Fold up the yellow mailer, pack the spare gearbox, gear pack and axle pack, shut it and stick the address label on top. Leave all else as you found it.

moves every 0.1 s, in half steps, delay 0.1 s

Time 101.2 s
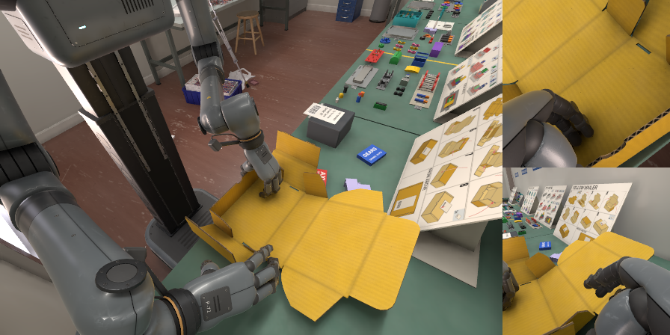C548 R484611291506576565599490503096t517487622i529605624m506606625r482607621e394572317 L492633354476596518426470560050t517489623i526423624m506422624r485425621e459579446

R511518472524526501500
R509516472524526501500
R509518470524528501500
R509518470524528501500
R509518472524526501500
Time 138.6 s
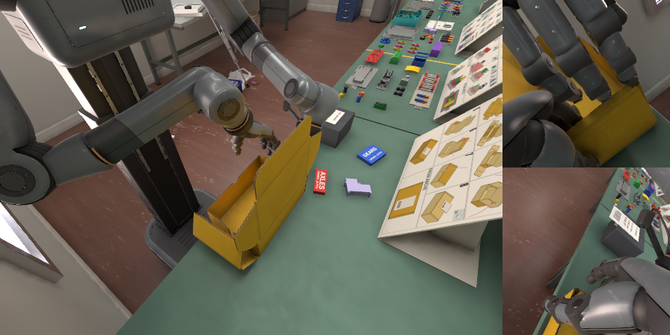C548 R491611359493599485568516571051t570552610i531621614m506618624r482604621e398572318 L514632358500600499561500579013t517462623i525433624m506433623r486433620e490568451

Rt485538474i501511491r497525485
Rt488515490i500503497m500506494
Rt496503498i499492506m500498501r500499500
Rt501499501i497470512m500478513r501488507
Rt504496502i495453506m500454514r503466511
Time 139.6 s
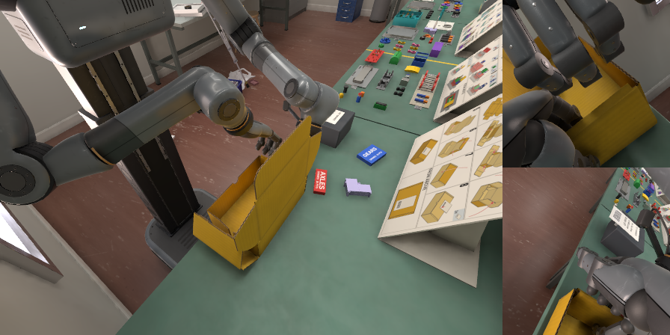C548 R491611359493599485568516571000t566595579i527583606m506585611r484581606e398572318 L515632358500600499561501579013t517462623i525433624m506432623r486433620e490568451

R500506500r500499500
R498524498500498500500e494504508
R498538498
R498538498500498500500
R498532498
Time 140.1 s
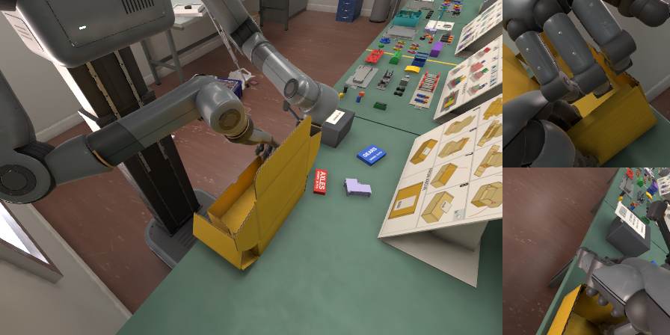C548 R491618359493599485567516572000t566595579i527581605m506585611r484579606e396573319 L515632358500600499561500579013t517462623i525433624m506432623r486433620e490568451

R498526498
R496528496 Lt500494498i500504500
R494534492 Li500504500
R492538490 Li500504499
R492536490m500501503 Lt500494498i500504499m500500501
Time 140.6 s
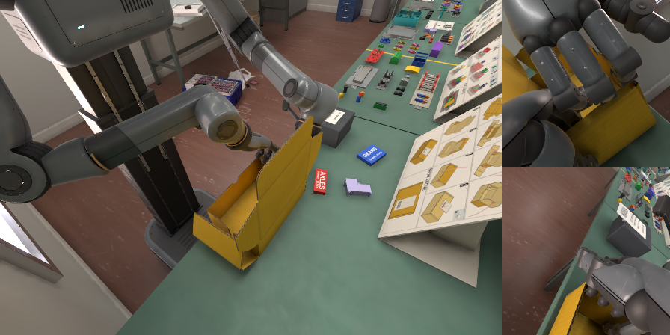C548 R491620359497599487567512573000t566595579i527581605m506583608r484579606e395573319 L514632359500600500561500579011t516461623i525435624m506433623r486433620e490568451

R492534492m500501503 Li500503499
Rm500501504
Lm500501500
Rm500502505
R492534492 Lt501496499i500501500
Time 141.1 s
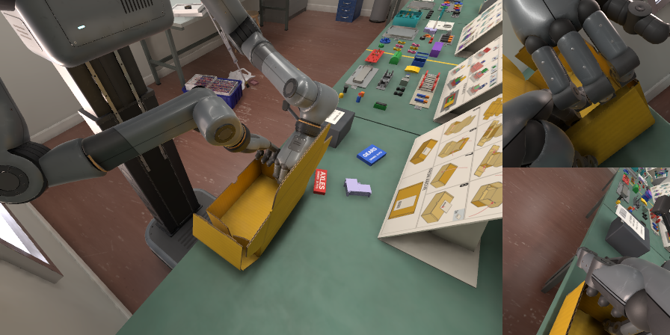C548 R491621359499599488568510573000t566595579i527581605m506582608r484579606e393573319 L514632359500600500561500579009t515461622i525437623m506434624r486433620e490568451

R492538490496500512500m500503506 L502506496t501497499i501500500m500499500
R492542490498500510500 L502508496
R490544490m500503506 L500508496
R492544490494502514500m500504506 L502508496
Lt502496499
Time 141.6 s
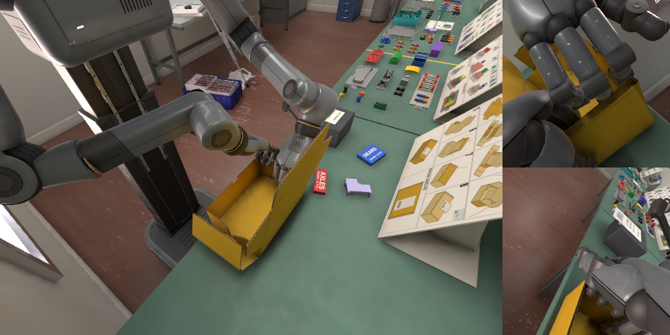C548 R491621358503600491568505573000t566595579i527581605m506584611r484579606e391573319 L514633359500600500561500579010t515461622i525436624m506433624r486433620e490568451

Rm500503505
Lt502497499i500499500
Rm500501504
Rm500499504 Lr500499500
R494528492 L502500496
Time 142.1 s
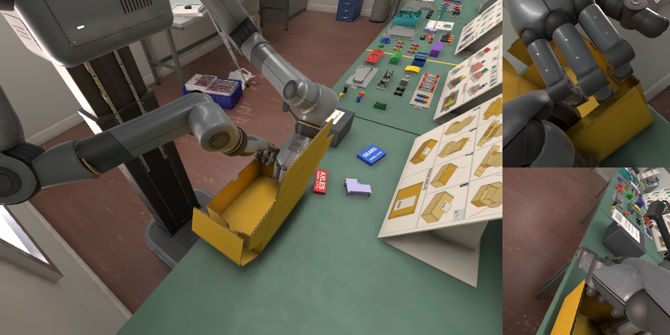C548 R491621358503600492568504574000t566595579i527581605m506588612r484579606e391573319 L514633359500600500561500579011t516462623i525436624m506433624r486433620e490569451

R496506494485502522500m500496503 L502496496
R498474496m500495503 L502494496
R500440498490500516500 Li500501500
R502436502m500499498 Lt501497500i500502500
R498468502m500501497 Lt500498500
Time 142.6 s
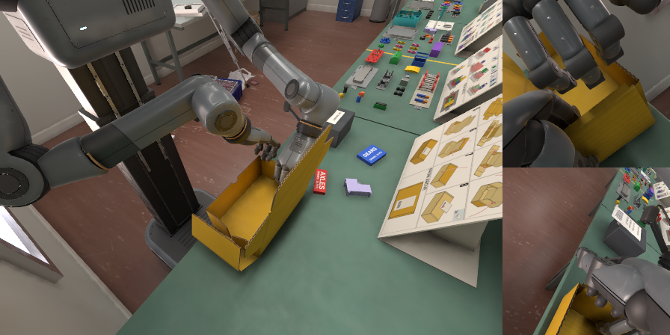C548 R491612357495599486567514573000t566595579i527581605m506584616r484579606e395572317 L515632358500600500561500579011t517461622i525434624m506433624r486433620e490569451

Rm500501497
Rm500500497
R500502500
Rt503497503i500501503m500500499
Rt512475517i500507512m500503503r500502502
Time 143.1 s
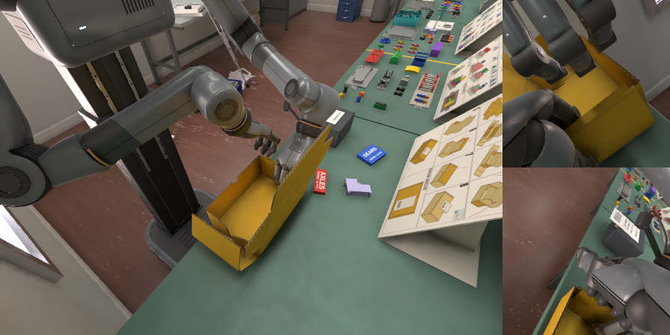C548 R490610358493599485567516573000t566595579i527581605m506584611r484579606e397572317 L515632359500600500561500579011t516461623i525434624m506433624r486433620e490568451

Rt504444535i501516518m500508508r499508509 L498500500
Rt474418541i502522513m500514511r499518513
Rt447420527i501516505m500518510r498522511
Ri501506501m500513505r499518506
Rt474475498i500501500
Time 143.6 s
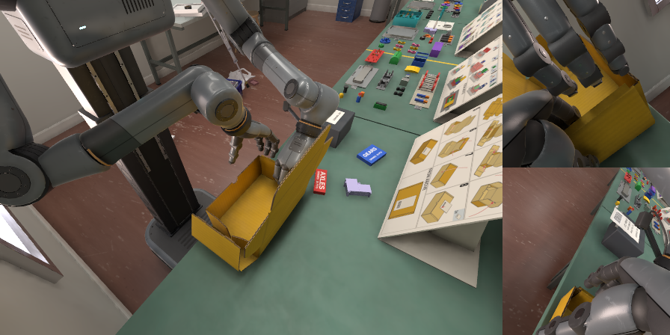C548 R490610358493599485567516573084t539505626i529607623m506604624r482602620e397572317 L514632359500600500561500579011t516461623i525434624m506433624r486433620e490568451

Rt488488497
Rt491494498
hold
hold
Rt502502501i500502499m500501500
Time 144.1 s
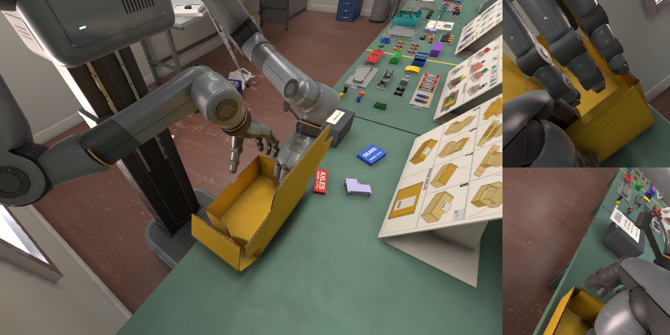C548 R490610358493599485567516573096t518487622i529606624m506607625r482607621e397572317 L514632359500600500561500579011t516461623i525434624m506433624r486433620e490568451

Rt529520503i501509496m500507499r500502499
Rt555549492i503525486m500523494r499511496
Rt555576472i504533477m500536485r498523489
Rt521587455i503527478m500534481r497526484
Rt488569461m500517488r498523482
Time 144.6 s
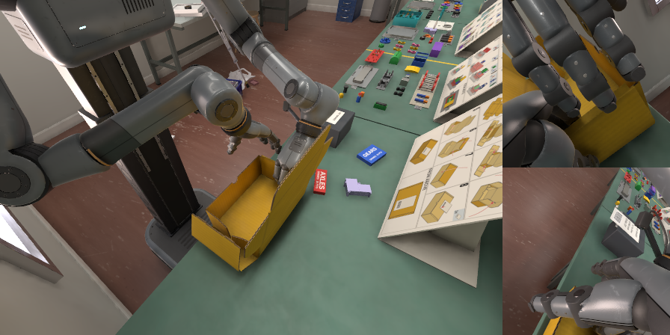C548 R490610358493599485567516573071t581548606i532632608m506638615r480625614e397572317 L514632359500600500561500579011t516461623i525434624m506433624r486433620e490568451

Rt478538478m500509491
Rt488512494i500501499m500505495r500504496
Rt494504499i499487508m500496503r500497503
Rt500499501i496464512m500470516r502481512
Rt501497503i495453505m500448513r504459513
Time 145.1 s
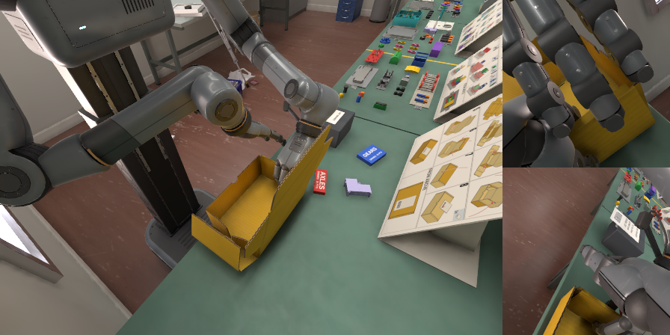C548 R490610358493599485567516573022t563600576i532630609m506647607r479639603e397572317 L514632359500600500561500579011t516461623i525434624m506433624r486433620e490568451

Rt506495503i496460493m500450501r504454504
Rt502497502m500469495r503464495
Rt502498501m500487497r502481494
Rt502498501m500493497
Rt501499500m500495497r500495497
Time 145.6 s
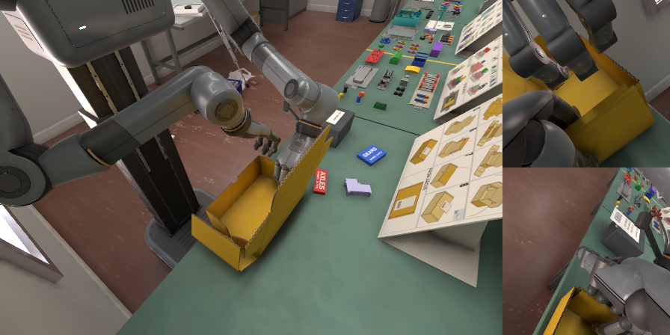C548 R490610358493599485567516573000t567596579i527582605m506589614r484583608e397572317 L514632359500600500561500579011t516461623i525434624m506433624r486433620e490568451

R500510500 Lt500495499i500504499m500501500
R500532502502502498500t499500500 Lt501491497i500506499m500502500
R500544502504504496500r500499500
R500542502 Lt501492497i500506498
R500534500502502498500 Li500506498m500502500r500501500
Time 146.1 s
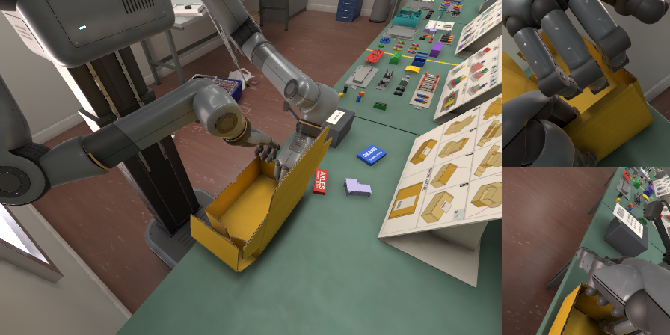C548 R490617358494599487568514572000t567595579i527582605m506585611r484579606e395572318 L515632359500600500561500579006t516458622i525436624m506434624r486433620e490568451

R500528498
R496528496500500500500 Li500507498
R492534494m500502502 Lm500501499
R492536494m500502502
R492534494m500502504
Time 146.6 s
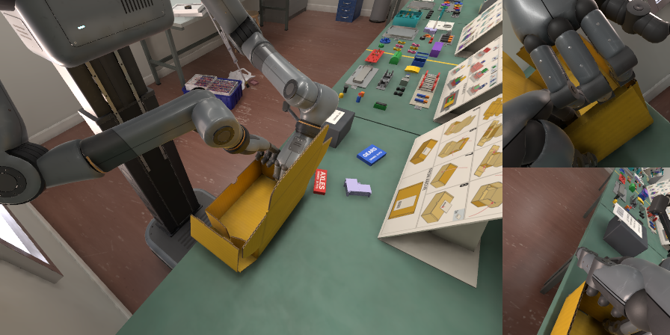C548 R491621358499599490569508572000t567595579i527581605m506583608r484579606e392573319 L514632359500600500561500579006t515458622i525437624m506435624r486433620e490568451

Rm500503505
hold
hold
R492536494m500503505 L502500500
R492538494m500503506 L502502500
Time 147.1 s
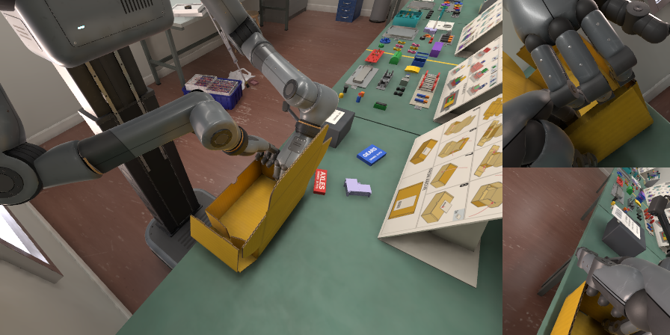C548 R491621358501600491569506572000t567595579i527581605m506583608r484579606e391573319 L514632359500600500561500579006t515458622i525437624m506435623r486433620e490568451

R492540492 L502504500
R490544492m500502506 L502506498
Rm500502506 L502508498
L502510500
hold
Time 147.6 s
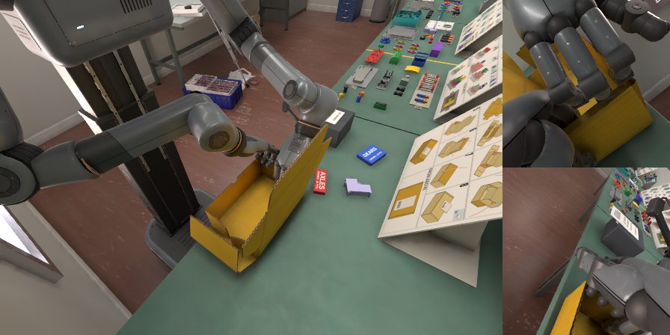C548 R491622358503600492569504572000t567595579i527581605m506584610r484579606e390573319 L514632359500600499561500579005t515458622i525437624m506435623r486433620e490568451

Rm500502506
Lt503492498
hold
R492544492
Rm500503505
hold
hold
R492546492
hold
hold
hold
Rm500502504
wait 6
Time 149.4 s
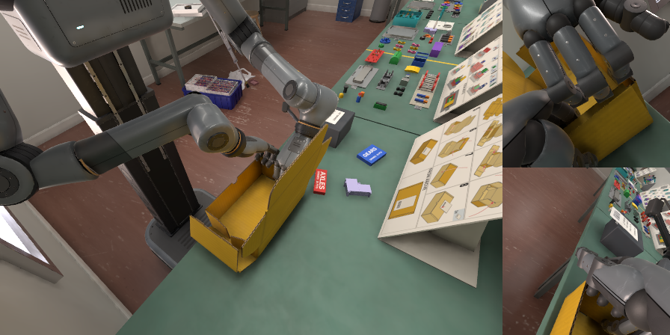C548 R491622358503600492569503572000t567595579i527581605m506584611r484579606e390573319 L514633359500600499561500579006t516459623i525437624m506435624r486433620e490569451

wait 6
Rm500501504
hold
hold
Lt502494498i500504499m500499501
Lt502495498i500503499
Lt501497499
hold
Lt501498500i500503500
Li500502500
Rm500501503
hold
hold
Rm500500504 Lt502492497i500505499m500502499
R492542494 Lt503484493i499509497m500504498r500501500
R494524494487500522500 Lt503480491i499512496m500505498r500502500
R496500496 Lt503481492
R494474494487500520500e526498501 Lr500502500
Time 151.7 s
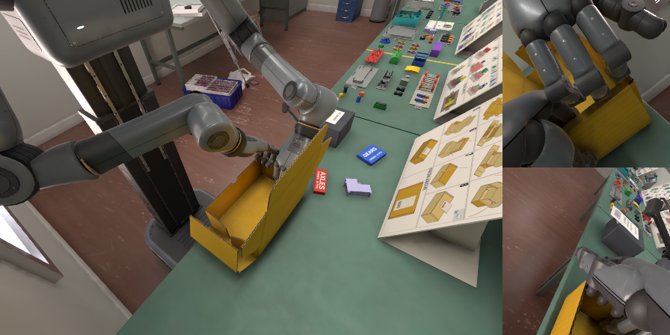C548 R490621358501600491569506572000t567595579i527581605m506586611r484579606e391573318 L514633359500600500561500579004t516458622i525437624m506436623r486434620e490569451

R492452492m500498502 Li499512496
R496458494m500499498 Lr500502500
Rm500500497 L502504498
Rm500500497
hold
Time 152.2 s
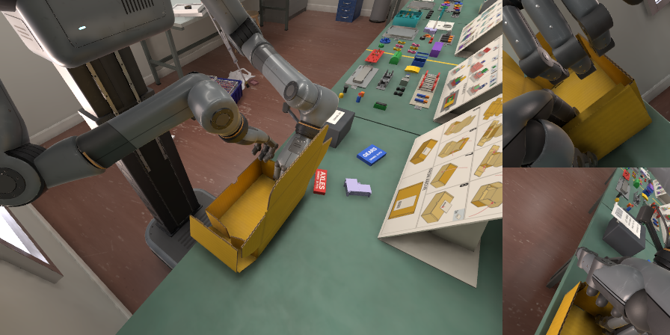C548 R489613356493599486568515571000t567595579i527581605m506584613r484579606e394572317 L514633359500600500561501579004t516458622i525438624m506436623r486436621e490569451

hold
Lr500503499
R500500500e498506514
Re495516538 L502504500
Re493522554
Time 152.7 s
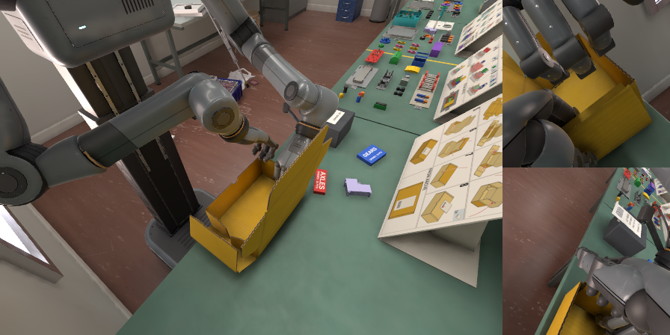C548 R489613356493599486568515571000t567595579i527581605m506584611r484579606e394574321 L514633359500600500561501579004t516458622i525438624m506436623r486436621e490569451

Re494520554
hold
hold
hold
hold
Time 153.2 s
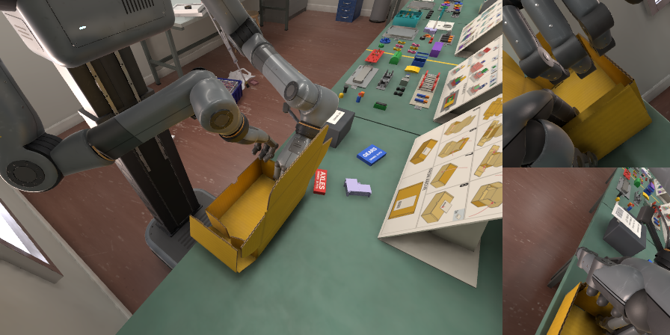C548 R489613356493599485568516571000t567595579i527581605m506584611r484579606e393576328 L514633359500600500562501579004t516458622i525438624m506436623r486436621e490569451

hold
R477500469496504504500
R450498439494510508500e454498487
R440498426496512508500e444496486
R440498426496512508500e446492483
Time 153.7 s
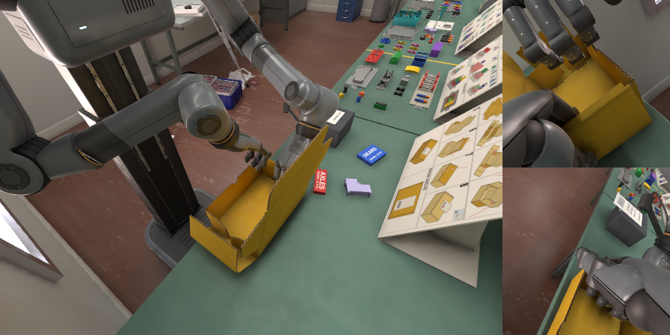C548 R480613345488598483572521567000t567595579i527581605m506584611r484579606e384576326 L514633359500600500562501579004t516458622i525438624m506436623r486436621e490569451

R442498428494510508500e449488481
R442500428494510510500e450488483
R444500430494512510500
R444498428494512510500
R444498428494510510500
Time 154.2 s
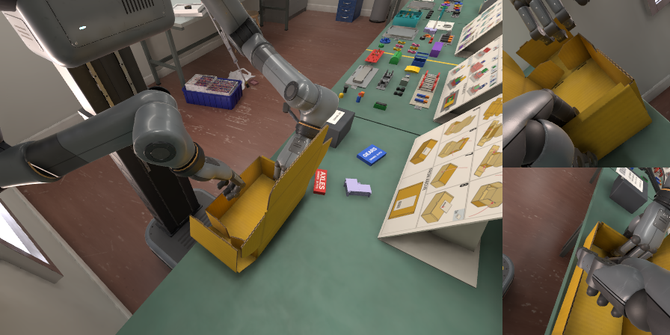C548 R463612325478595480576530557000t567595579i527581605m506584611r484579606e370572321 L514633359499600499561501579004t516458622i525438624m506436623r486436621e490569451

R446498432494510508500
R467500459
R490500488498502502500
hold
hold
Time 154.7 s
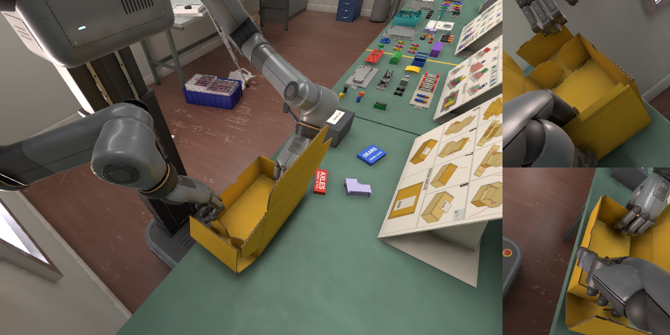C548 R455612316474594478578534553000t567595579i527581605m506584611r484579606e364569319 L514633359500600500561501579004t516458622i525438624m506436623r486436621e490569451

hold
hold
R506518502
R510536504500502500500
R508536504
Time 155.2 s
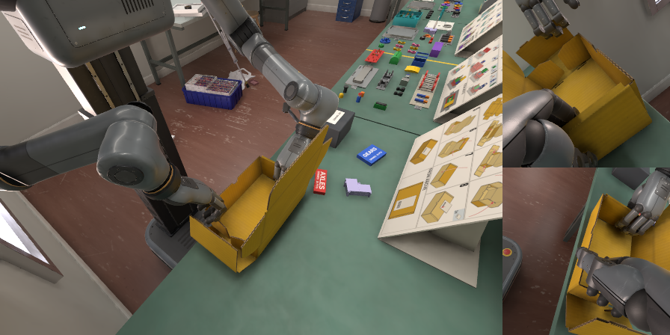C548 R456615317473594478578534552000t567595579i527581605m506584611r484579606e365570319 L514633359500600500561501579004t516458622i525438624m506436623r486436621e490569451

R504528502
R506520498
R506518494m500501500
R506518492
R506518492m500503501
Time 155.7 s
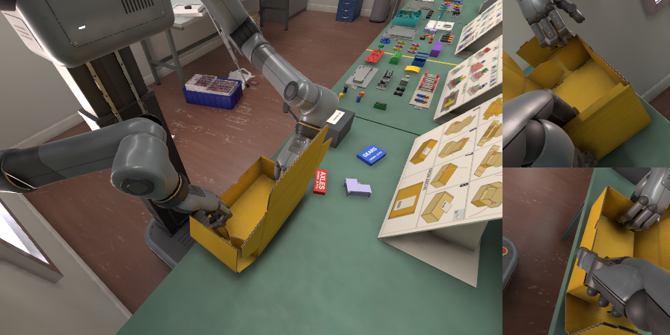C548 R459620316475594478579533552000t567595579i527581605m506582609r484579606e366570320 L514633359500600499561501579004t516458622i525438624m506436623r486436621e490569451

R502516494
Rm500504502
hold
Rm500505503
R498510494
R500492492e510502500
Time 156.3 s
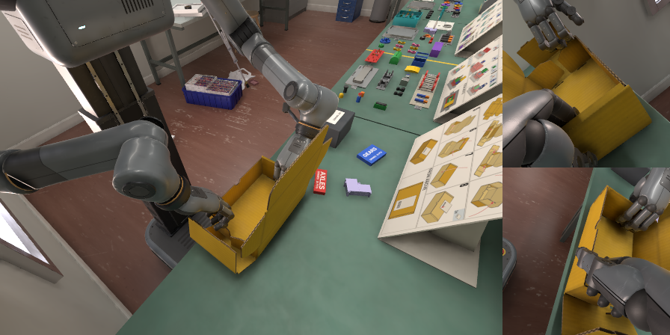C548 R459620316476595478579532553000t567595579i527581605m506582609r484579606e366570319 L514633359500600499561501579004t516458622i525438624m506436623r486436621e490569451

R504476488m500506504
R525476481 Lt503483493i499513496m500503500
R541486475m500500501
R547496469m500497498
R547504469
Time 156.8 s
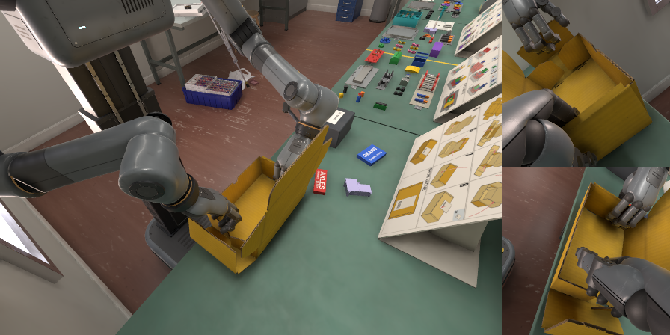C548 R465616311474594478578534552000t567595579i527581605m506587613r484579606e372571317 L514633359500600499561501579004t516458622i525438624m506436624r486436620e490569451

R533512479
R516520490
R504522498
R498520502
R494516504
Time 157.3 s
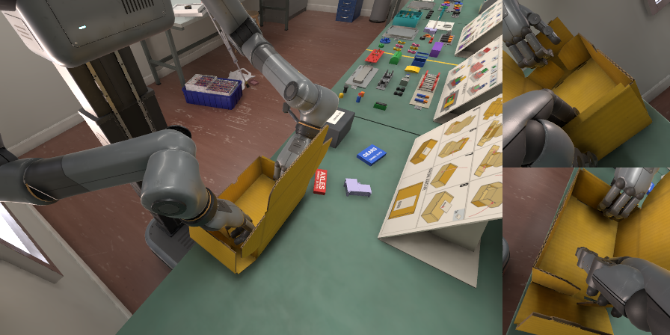C548 R471620308474594478578534552000t567595579i527581605m506584610r484579606e379571315 L514633359500600499561501579004t516458622i525438624m506436624r486436620e490569451

R492516506
R490516506
R488516506m500502502
Rm500502502
Rm500502501
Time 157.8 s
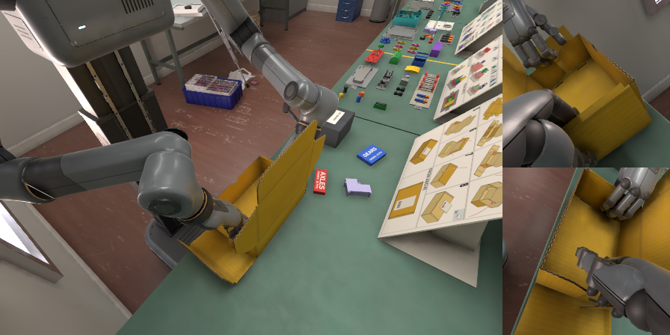C548 R469622309475594478579533552000t567595579i527581605m506584611r484578605e377571316 L514633358500600499561501579004t516458622i525438624m506437624r486436620e490569451

Rr500502501
hold
R496506502r500502502
R494488504
R492468512m500501500r500502502
R503458538498494504500m500499499r500501500
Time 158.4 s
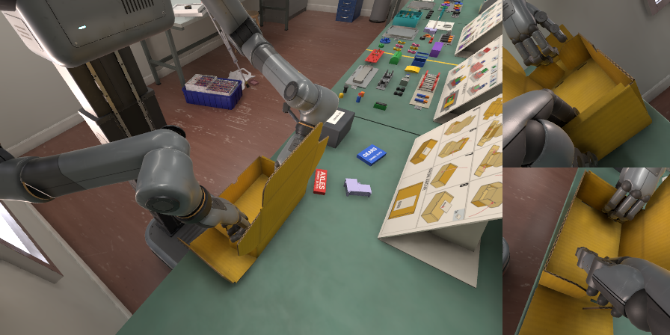C548 R468618310474594478579534552000t567595579i527581605m506586611r484580607e376571316 L514633358499600499561501579004t516458622i525438624m506437624r486436620e490569451

R514462566498488504500r500499499
R522468583496484504500e536510513
R526474589496482504500e544512517
R532476589496482504500
R536482589498484504500
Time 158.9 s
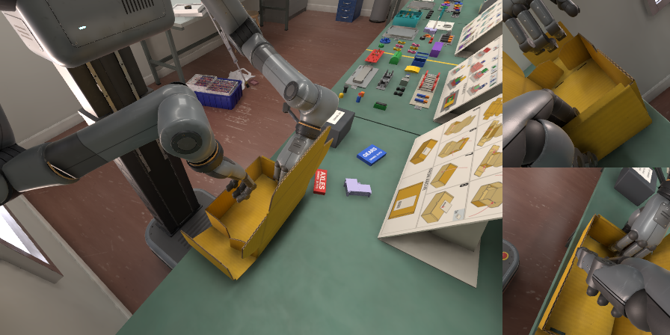C548 R473610330475593472570538561000t567595579i527581605m506585611r484579606e383573318 L514633358499600499561501579004t516458623i525438624m506437624r486436620e490569451

R542492585500490502500
R550498583500494500500
R556506580500496500500
R556514572e568490512
R541526549e546488497
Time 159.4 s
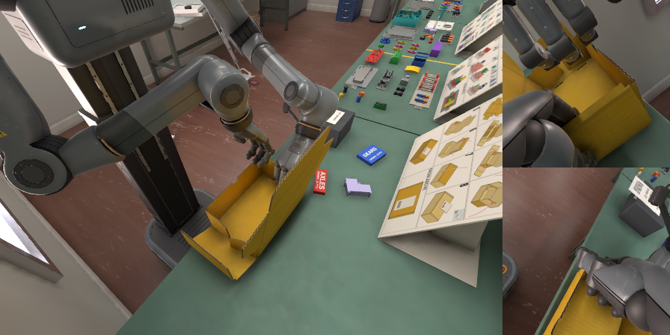C548 R486609353476592468564540565000t567595579i527581605m506585611r484579606e400574324 L514633358500600499561501579004t516458623i525438624m506437624r486436620e490569451

R521534525e522490491
R508524508e506494490
hold
hold
R500500500500500500500
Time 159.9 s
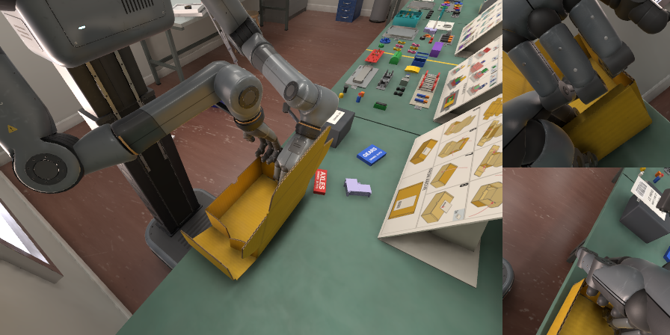C548 R491614358476592469565539565000t567595579i527581605m506585611r484579606e407572323 L514633358500600499561501579004t516458623i525438624m506437624r486436620e490569451

R500502500 Lt503484494i499511496m500502499
R498510498 Lt503488496i500509497m500501500r500501500
R498518498 Lt502490497i500507498
R498518498 Lt502491497i500506498m500499500
R498518498 Lt502492497
R496522496m500502501 Lt501493498
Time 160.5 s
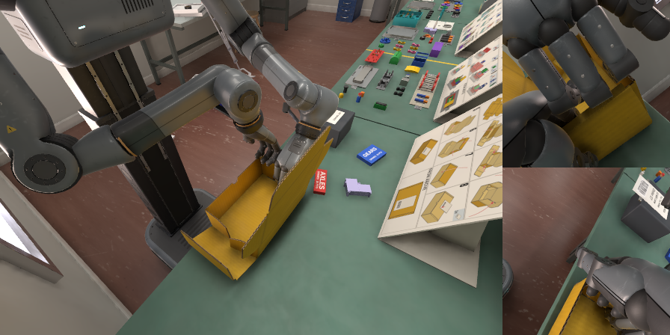C548 R490616358477592469565538566000t567595579i527581605m506583610r484579606e406572323 L514633358500600499561501579005t516458623i525438624m506436624r486436621e490568451

R494526494m500503502 Lt501494498i500506498
R494530494 Lt501495498m500501499
R494534492 Li500505499m500501500
Rm500506504
Rm500508504
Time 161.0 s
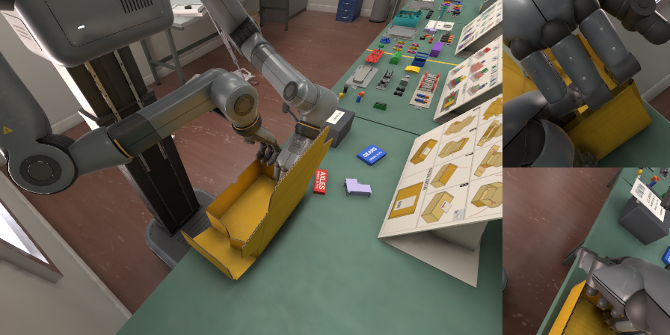C548 R491618358481594471566535567000t567595579i527581605m506580608r484579606e405572323 L514633359500600499561500579006t516459623i525437624m506436624r486436621e490568451

R492530492m500509505
hold
Rm500510505
hold
Rm500510505
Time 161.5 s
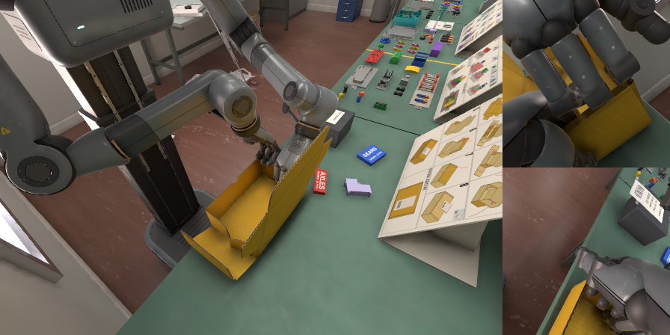C548 R491618358482594471567533567000t567595579i527581605m506581609r484579606e404572323 L514633359500600500561500579006t516459623i525437624m506436624r486436621e490569451

R494534492m500511505
R492538492m500511505 L504506500
R492542490m500512505 L504508500
R492544490m500513505 L504508500t502495499
L504508500
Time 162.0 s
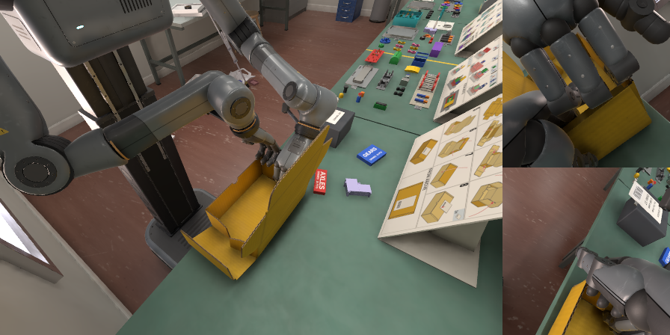C548 R491618358483594472567532567000t567595579i527581605m506581610r484579606e403573322 L514633359500600499561500579006t516459623i525437624m506436624r486436621e490569451

Rm500514505
L504508500
Rm500515505
hold
Rm500515504
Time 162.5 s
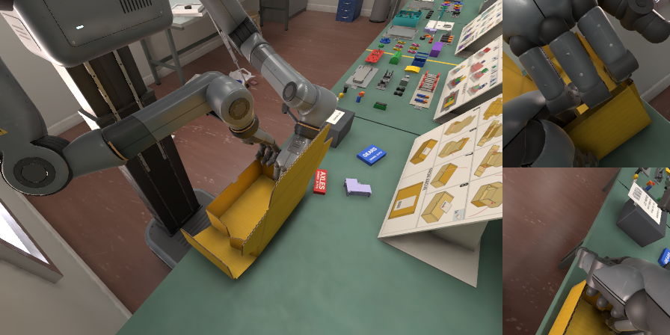C548 R491618358484595472567531567000t567595579i527581605m506583611r484579606e403573322 L514633359500600499561500579006t516460623i525438624m506436624r486437621e490569451

Rm500513504 Lt502493498
R490544486
R492532490m500506503
R494510496i500499500m500502501
R492506498m500499500 L500500496
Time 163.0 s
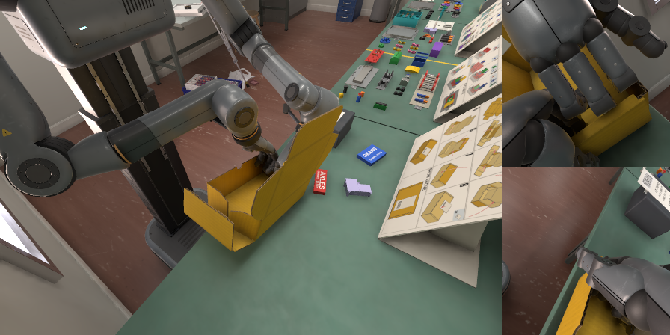C548 R489623356478593470566537566000t567595579i527582605m506597616r484579606e403573322 L514634359499600500561501579007t517461624i525438624m506436624r486437621e489569451

Rm500497499 Lt500492497i500503499
Rm500495499 L502502496
Rm500495499
Ri500498500m500495499
R498506502m500496498
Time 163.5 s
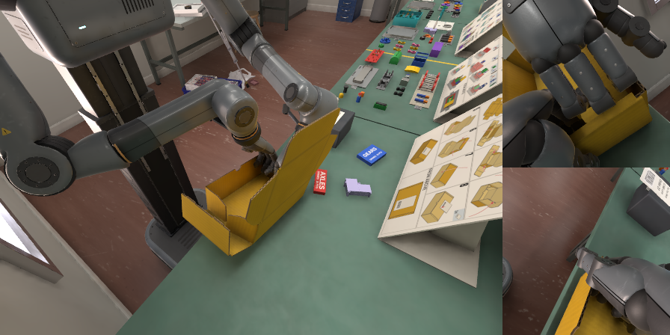C548 R489623356477592469566538565000t567595579i527581605m506589615r484579606e403573322 L514634359499600500562500579007t517460623i525438624m506436624r486437621e490569451

Rm500497498 L504502498
Rm500498498
R496502498m500497498
R492498494m500497497 Lt499492498
R490494492
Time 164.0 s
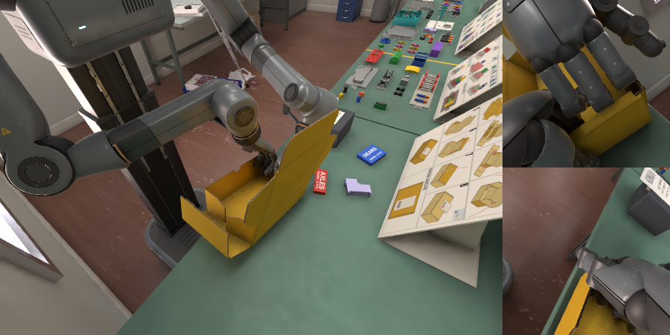C548 R489622355477592469566538565000t567595579i527580605m506585611r484579606e403573322 L514634359499600500562501579006t517460623i525438624m506436624r486436621e490569451

R492490494m500499498
R492474494502498500500i500501500
R494458494504498498500i500501500m500501500 L502500500t500494498m500502499
R496448498504498496500m500502501
R498444498504500494500m500502502 Lt501494498
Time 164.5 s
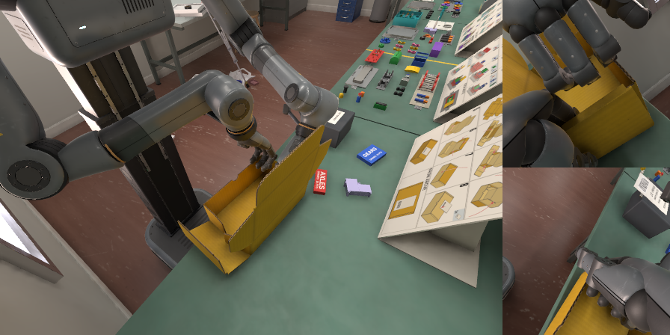C548 R487615353478593471565537566000t567595579i527581605m506583609r484579606e401572320 L514634358500600500562500579006t515459623i525438624m506436624r486435621e490569450

R500464500
Lm500501500
R500500500
hold
hold
Rt507491506i500503506m500501501
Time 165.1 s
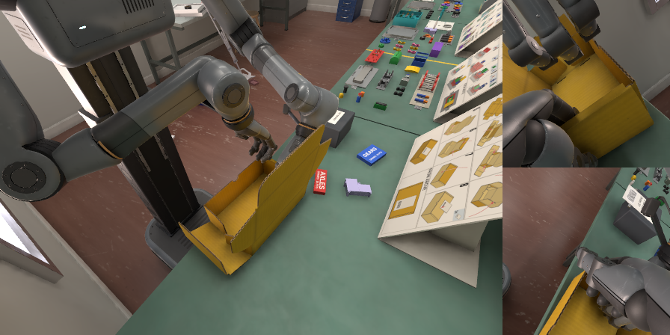C548 R487609353480594472566534567000t567595579i527581605m506585611r484579606e401572319 L515634358500600500561500579006t515459623i525438624m506435624r486435621e490569451

Rt512468521i501511516m500504505r500502503
Rt498437537i501521517m500510509r499513511
Rt463416538i502522509m500517511r498521514
Rt445426523i501512503m500516508r498519510
Rt453454506i500502501r499514504
